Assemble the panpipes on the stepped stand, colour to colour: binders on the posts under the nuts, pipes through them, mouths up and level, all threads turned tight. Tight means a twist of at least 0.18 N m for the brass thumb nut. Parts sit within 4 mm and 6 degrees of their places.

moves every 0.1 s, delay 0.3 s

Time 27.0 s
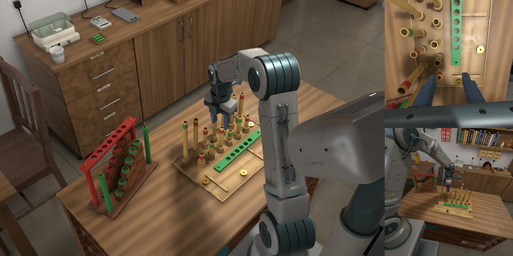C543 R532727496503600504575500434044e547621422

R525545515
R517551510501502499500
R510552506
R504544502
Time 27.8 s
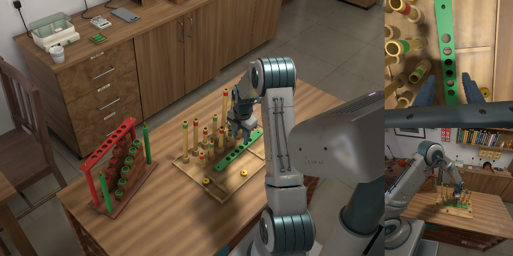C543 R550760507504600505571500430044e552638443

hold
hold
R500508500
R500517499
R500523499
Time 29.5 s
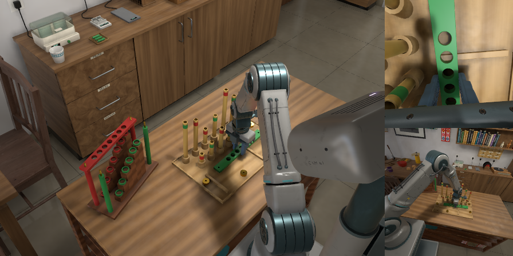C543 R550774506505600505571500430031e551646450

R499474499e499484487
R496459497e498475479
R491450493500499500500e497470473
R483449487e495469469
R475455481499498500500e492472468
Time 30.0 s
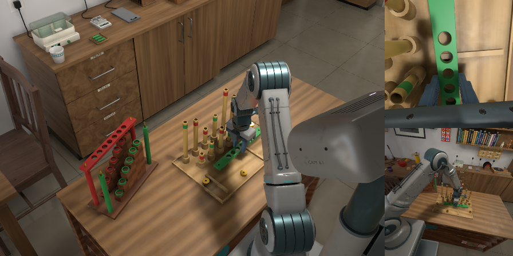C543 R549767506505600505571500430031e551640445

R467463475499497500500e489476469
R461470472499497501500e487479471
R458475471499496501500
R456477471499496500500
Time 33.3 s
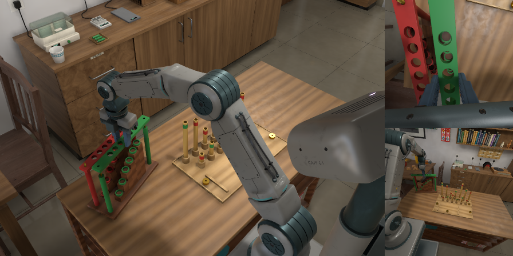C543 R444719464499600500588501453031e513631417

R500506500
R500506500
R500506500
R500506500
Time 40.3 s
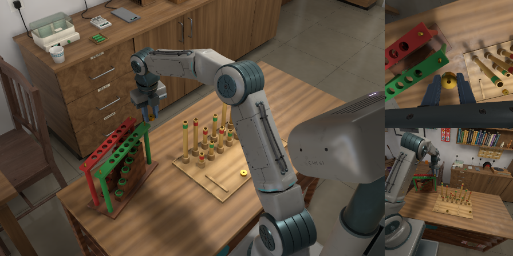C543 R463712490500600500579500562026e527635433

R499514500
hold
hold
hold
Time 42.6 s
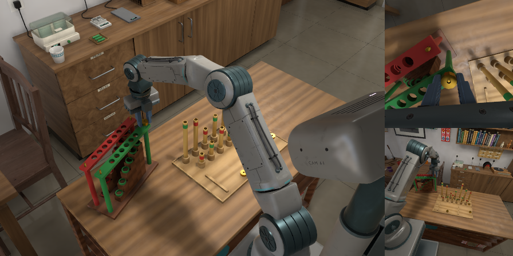C543 R459722492500600500592500539026e522639435

R500501500500561500500
R500501500500561500500
R501501499500560500500
R501501499500560499500
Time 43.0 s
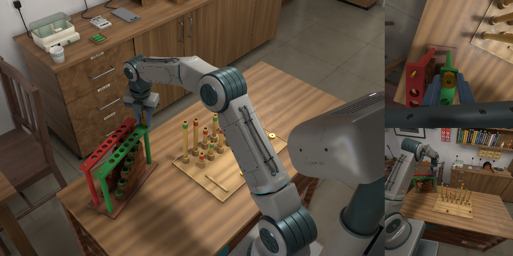C543 R459722492499600500589501454026e518638431

R501501499500561499500e485500488
R501501499500561499500
R501501499500560499500
R501502499500560500500
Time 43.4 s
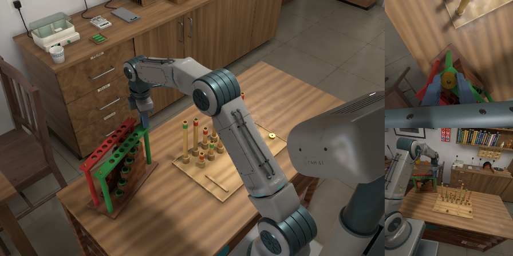C543 R459722492499600501521501402026e513638426

R501502499500560500500
R501502499499560499500
R501502499499560499500
R501502499500561499500
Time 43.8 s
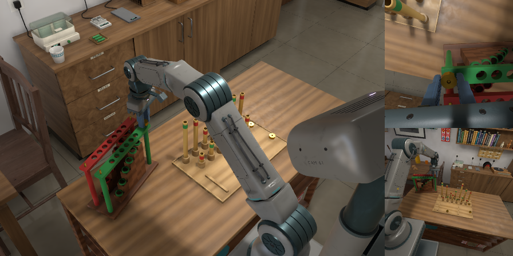C543 R459722492499600501438500421026e508638422

R501502499500561500500
R501502499500560500500
R501502499500560499500
R501502499499561499500
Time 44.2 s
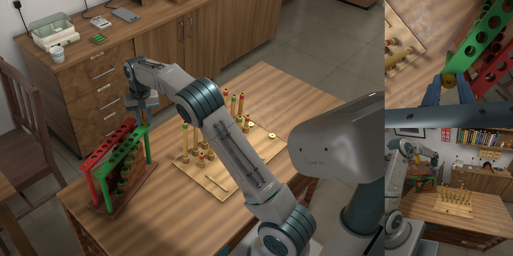C543 R459722492499600501400499497026e504639419

R501502499499561500500
R501502499500560500500e485508490
R501502499500560499500
R501502499500560499500
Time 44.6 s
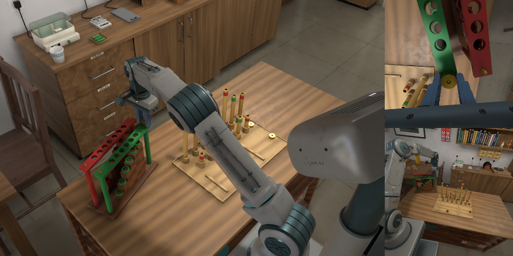C543 R459722492499600500434499575026e499641416

R501502499500560499500
R501502499500561499500
R501502499500561499500
R501503499500560500500
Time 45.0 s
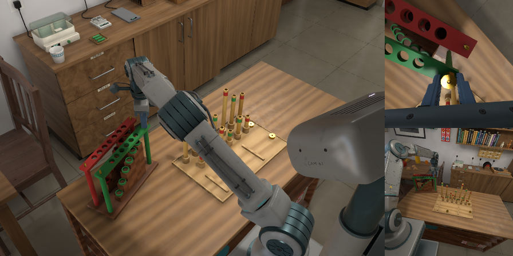C543 R459722492499600501515499599026e494645412

R501503499500556500500
R501502499499536499500
R501502499499514499500
hold
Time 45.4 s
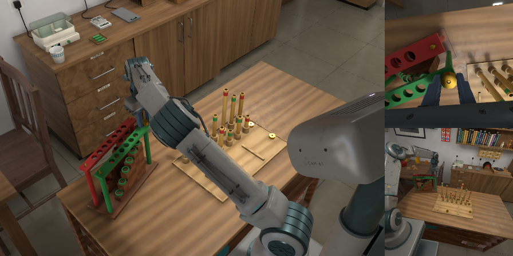C543 R459722492499600501585500553025e489648409

hold
R500500500500500500500
hold
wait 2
R500500500500500500510
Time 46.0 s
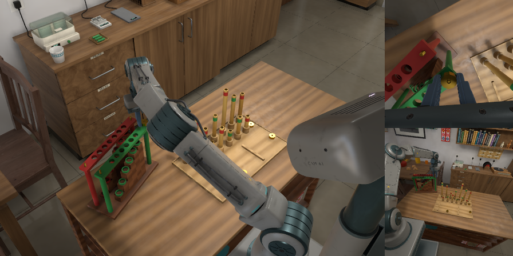C543 R459722492499600501591500542025e489649409

R500500500500500500509
R500500500500498500500
R501501500500480500500
R501502500500456500500
R501502500500443500500
R501501501500440500500
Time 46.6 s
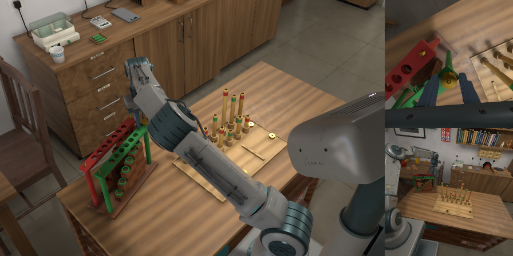C543 R459722492499600501589500545034e489648409

R500500500500440500500
R500499500500440500500
R500499500499440500500
R500500500499440500500
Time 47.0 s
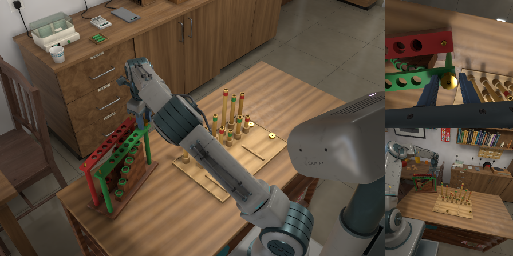C543 R459723492500600501529499596034e494645412

R500500500500440501500
R500500500500439501500e510495506
R500499500500439500500
R500500500500440500500
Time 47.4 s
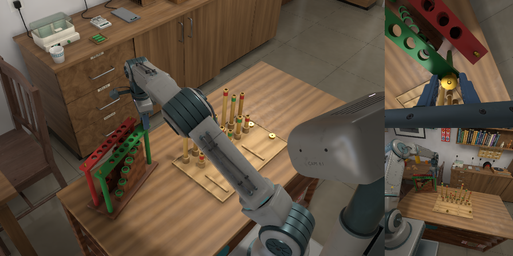C543 R459723492500600500445500583034e499641416

R500499500500440500500
R501500500499440500500
R500500500499440500500
R500500500500440500500
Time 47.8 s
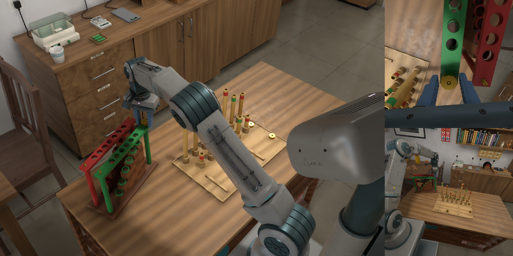C543 R459722492499600501401499510034e504640419

R500499500500440500500
R500500500500440500500
R500500500500440500500
R500500500500440500500
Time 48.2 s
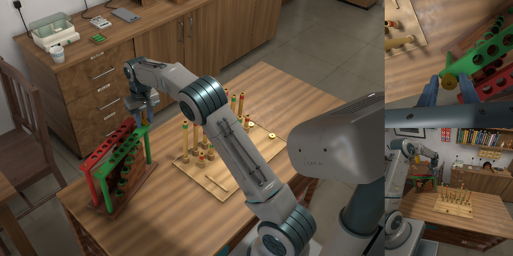C543 R459722492500600500429500430034e509639423

R500500500500440500500
R500500500499440500500
R500500500499440500500
R500500500500440501500
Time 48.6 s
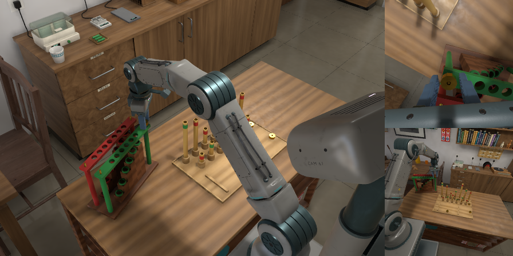C543 R459722492500600501508501400034e513638427

R500500500500439501500
R500499500500439500500e508501507
R500500500500440500500
R500500500500440500500
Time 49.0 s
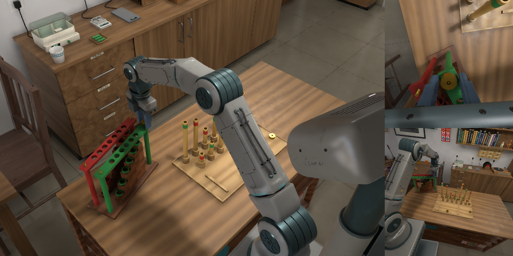C543 R459723492499600500582501443034e518639431

R501500501500440500500
R500499501500442500500
R500500500500460500500
R500500499500483500500
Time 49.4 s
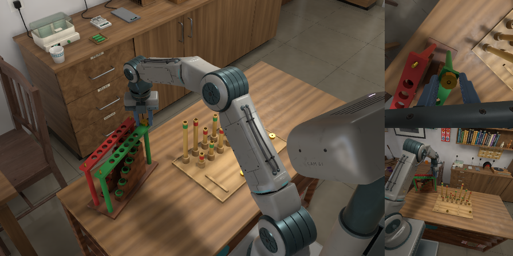C543 R459722492500600500596500527034e522640435

hold
hold
R500500500500500500466
hold
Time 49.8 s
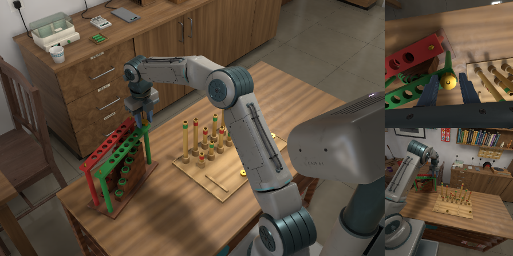C543 R459722492500600501573500568034e524640436

hold
hold
R500500500500502500500
R500500500500520500500
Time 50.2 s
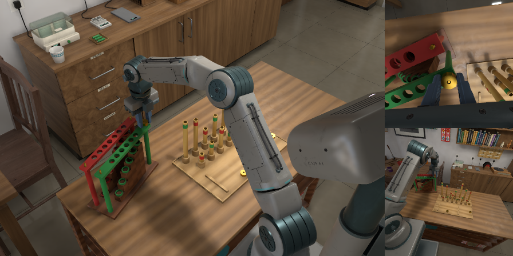C543 R459722492500600501573500568026e524640436

R500500500500543500500
R500500500500556500500
R500500500500560500500
R500501500500560500500
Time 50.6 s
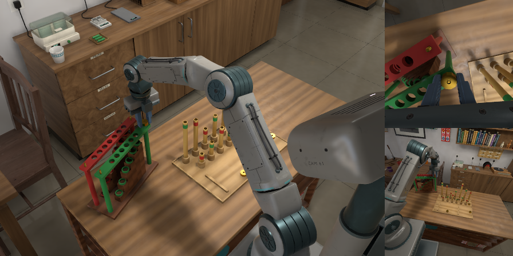C543 R459722492500600501590500543026e522640435

R501501500500560500500
R501501500500560500500
R501501500500561500500
R501501500500561499500
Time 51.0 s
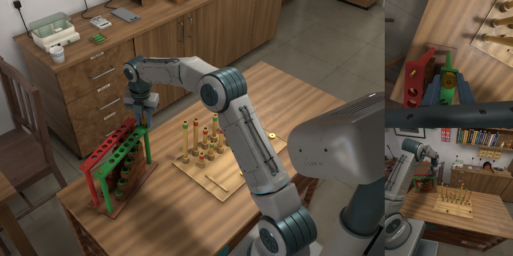C543 R459722492500600500591501459026e518639431

R501501500500560499500
R501501500500560499500
R501501500500560499500
R501501500500560499500
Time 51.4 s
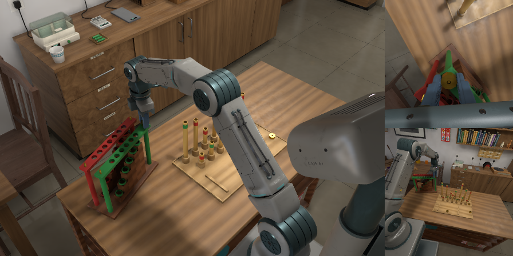C543 R459722492499600500526500403026e514638427

R501501500500560499500
R501501499500560499500e486502489
R501501499500560499500
R501502499500561499500
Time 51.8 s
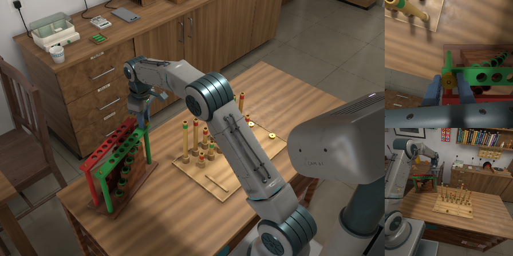C543 R459722492499600500443500418026e509639424

R501502499500561499500
R501502499500560499500
R501502499500560499500
R501502499500560499500
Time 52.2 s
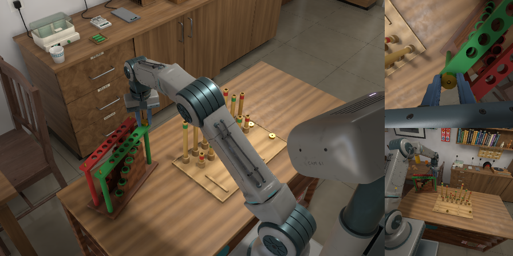C543 R459722492499600500400499503026e504640420

R501502499500560499500
R501502499500560499500
R501502499500560499500
R501502500500560500500
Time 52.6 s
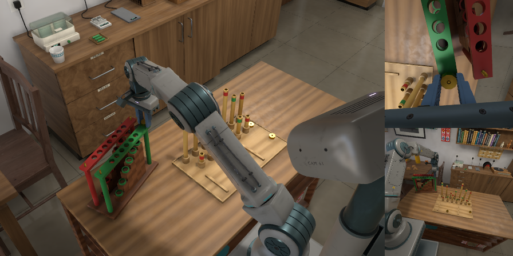C543 R459722492499600501430499572026e499641416

R501502500500561500500e486510492
R501502500499561499500
R501502500499560499500
R501502500500560499500
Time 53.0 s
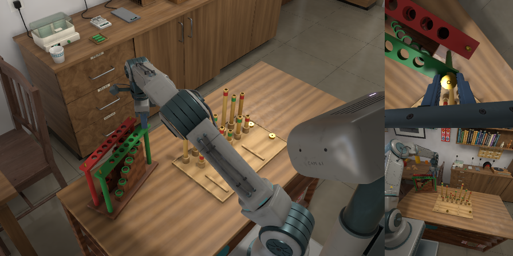C543 R459722492499600501511499599026e494644413

R501502500500559500500
R501502500500541500500
R501502500500517499500
hold
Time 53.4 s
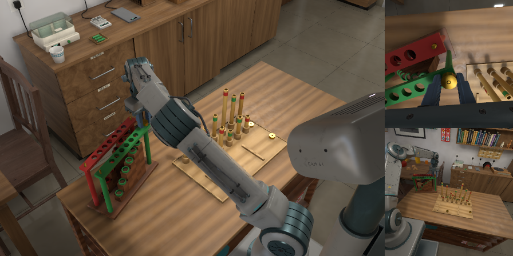C543 R459722492499600500583501556026e490648410

hold
R501502500500500500510
R501502500500500500508
R501501500500498499500
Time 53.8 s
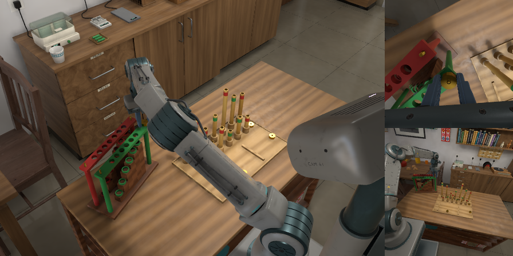C543 R459722492499600501591501542026e489649409

R500500500500480499500
R500500500500457500500
R500500500500445501500
R500500500500442501500e509492506
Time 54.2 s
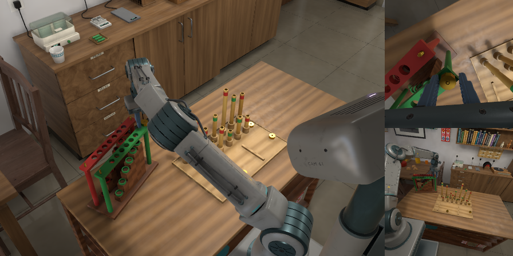C543 R459723492500600501581500559034e489649410

R500500500500441500500
R500500500500441500500
R501499500499441500500
R500499500500442500500
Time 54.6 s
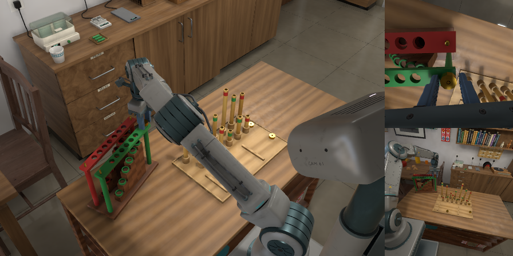C543 R459723492499600501520499598034e493645412

R499500500500442500500
R500500500500441500500
R501500500499441501500
R500500500499442501500
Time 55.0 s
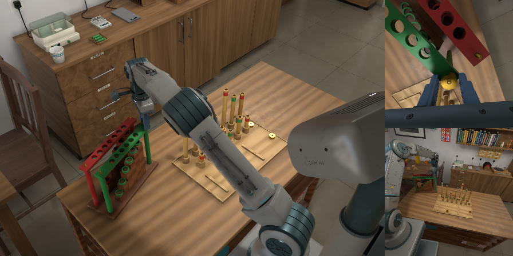C543 R459723492500600501440499580034e498642416

R500499500500442500500
R500499500500441500500
R500500500500441500500
R500500500500442500500e508498506
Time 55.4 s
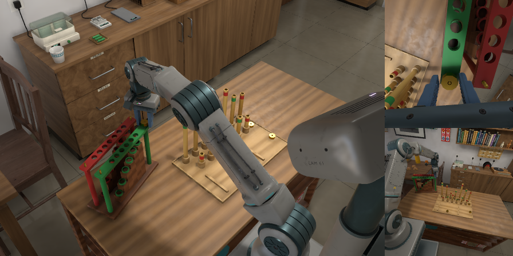C543 R459723492500600500400500507034e504640419

R500500500500442500500
R500500500500441500500
R500499501500441500500
R500500500499442500500
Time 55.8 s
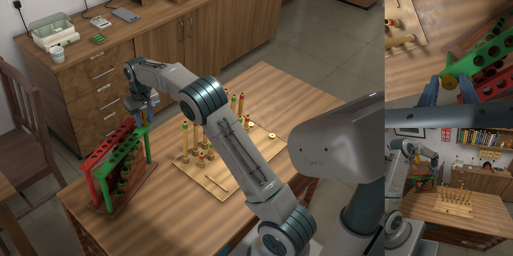C543 R459723492500600501430500429034e508639422

R500500499499442500500
R500500500500441500500
R500500500500441501500
R500500500500442501500
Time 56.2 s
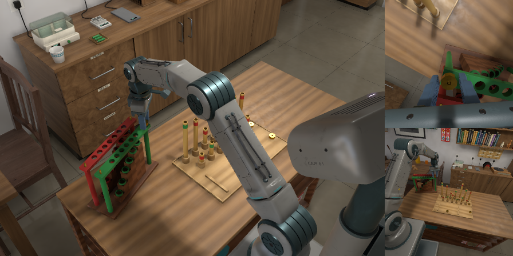C543 R459723492500600500507500400034e512638426

R500500500500442500500
R500500500500441500500
R500500500500441500500
R501499500500442500500
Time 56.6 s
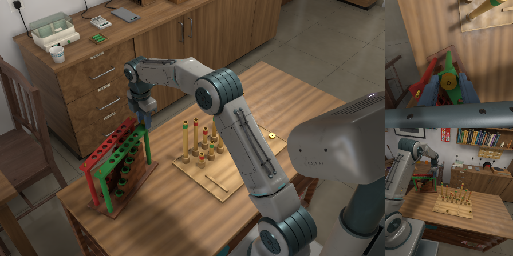C543 R459723492500600501580501440034e517638430

R500499500500442500500
R500500500500443500500
R500500500500460500500
hold
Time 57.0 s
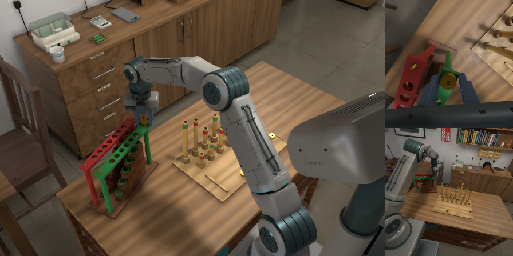C543 R459723492500600501598500521034e522640434

R500500500500497500500
hold
R500500500500500500467
hold
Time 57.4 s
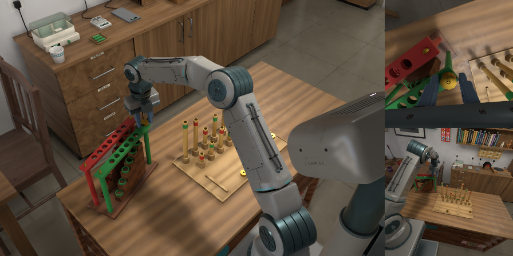C543 R459723492500600501584500554034e523640436

hold
hold
R500500500500502500500
R500500500500520500500
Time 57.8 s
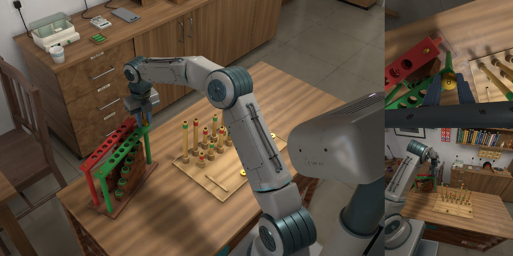C543 R459723492500600501584500554024e523640436

R500500500500542500500e490496491
R500500500500556500500
R500500500500559500500
R501500500500559500500
R501500500500559500500
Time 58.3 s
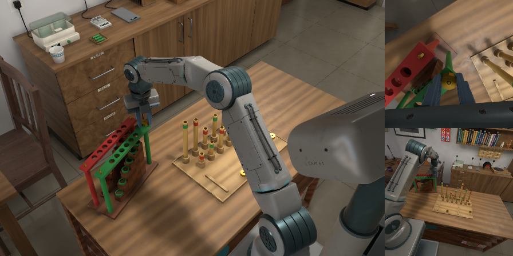C543 R459723492500600500600500506024e520639433

R501501500500559500500
R501501500500559500500
R501501500500560500500
R501501500500560499500
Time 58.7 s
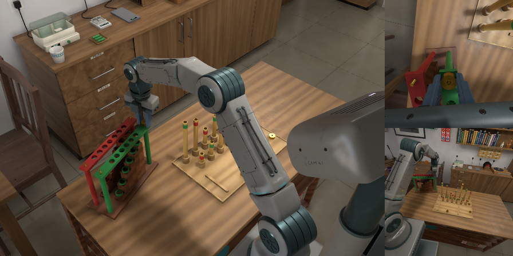C543 R459723492499600500577501436024e516638429

R501501500500559499500
R501501500500559499500
R501501500500559499500
R501501500500560499500
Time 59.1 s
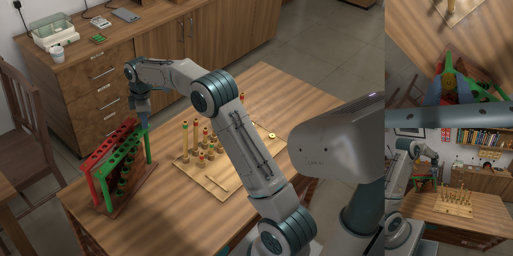C543 R459723492499600500501500400024e512638426

R501501500500560499500
R501501500500559499500
R501501500500559499500
R501501500500559499500e486505490
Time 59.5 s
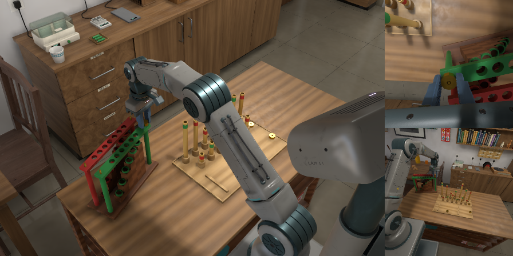C543 R459723492499600501424500435024e507639422

R501502500500559499500
R501502500500559499500
R501502500500560499500
R501502500499560499500
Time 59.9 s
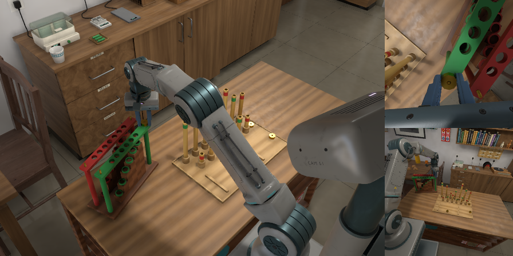C543 R459723492499600501401499515024e502640418

R501502500499559499500
R501502500500559499500
R501502500500559499500
R501502500500559499500
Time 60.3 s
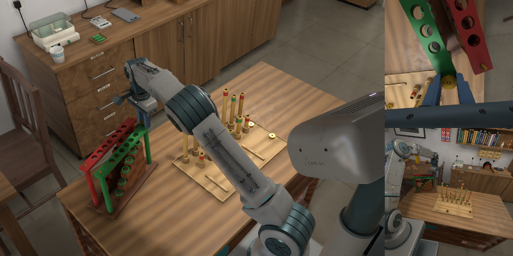C543 R459723492499600500457499590024e497642415

R501502500500549499500
R501502500500536499500e490508495
R501502500500520499500
R501502500500508500500
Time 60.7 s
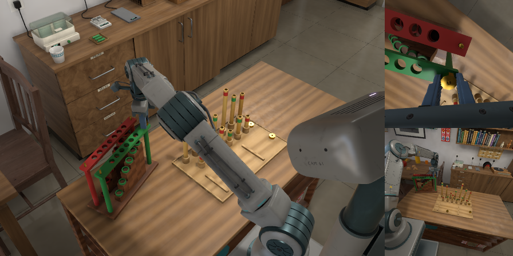C543 R459723492499600501529500596024e493645412

hold
hold
R500500500500500500500
hold
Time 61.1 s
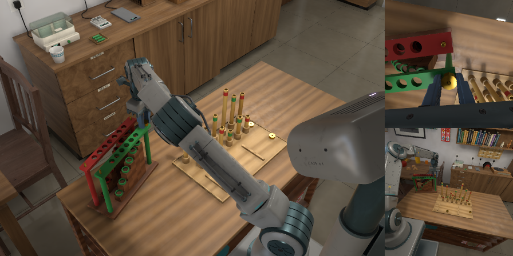C543 R459723492499600501551500586024e492646411

hold
hold
R500500500500500500512
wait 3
R500497500
R501488500499501500500
